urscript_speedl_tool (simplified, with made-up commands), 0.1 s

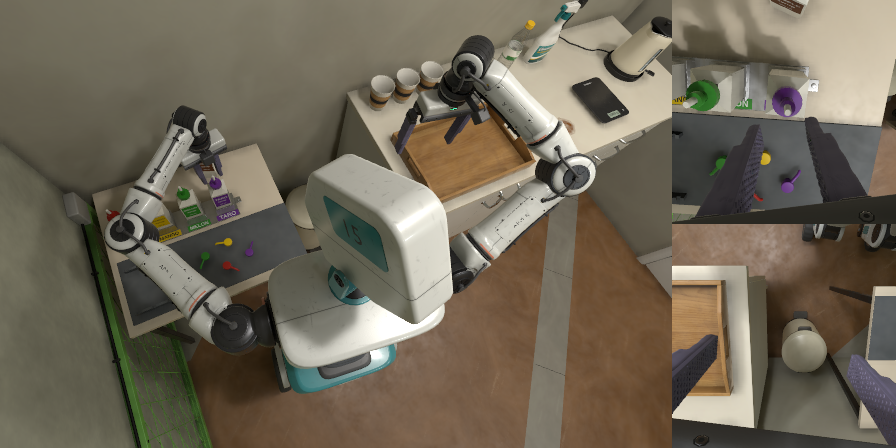R 306 710 534, 0 100 0, -96 0 -29, 128. L -270 991 565, 0 100 0, 79 0 62, 42. Base. Camera 1231, 11 91 39, 99 -12 0

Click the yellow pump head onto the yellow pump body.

right: speedl(in_tool([0.000, 0.000, 0.000, 0.00, 0.00, 0.00]), a=5)
right: rq_move(0)
left: speedl(in_tool([-0.127, -0.073, 0.050, 0.01, -0.02, -0.70]), a=5)
left: rq_move(171)
set_base([0.000, 0.000, 0.00])
